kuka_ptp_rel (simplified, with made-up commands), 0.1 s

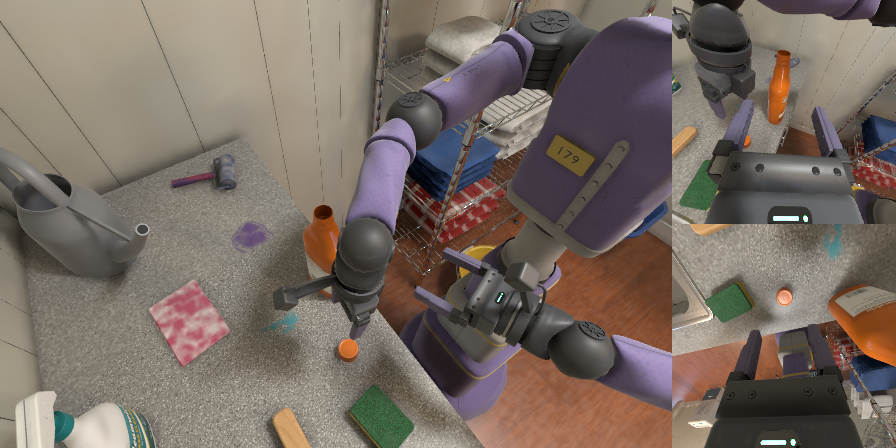R joints 80 11 -82 53 -109 83 -130, 472 -54 188, 14 -2 -99, -14 -99 0, 54. L joints 45 51 -63 113 125 -18 -66, 354 -2 268, 30 -94 -13, -95 -31 0, 68. Torso joints 549. Camera 595 127 711, -31 -51 -80, -84 55 -2

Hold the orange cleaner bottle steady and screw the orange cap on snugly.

; hold
